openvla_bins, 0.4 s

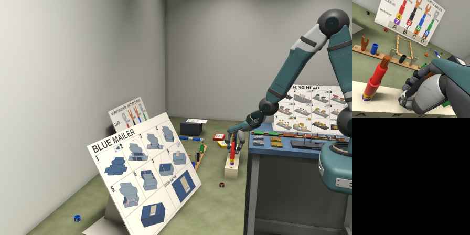R 243 138 1259, -12 98 15, -75 -19 64, 12, tips 16 32 124, 25 58 126, 7 60 125. Base. Camera 1339, 0 -97 -25

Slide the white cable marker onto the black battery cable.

128 129 128 127 129 129 83 128 121 128 127 137 128 128 134 129 128 128 128
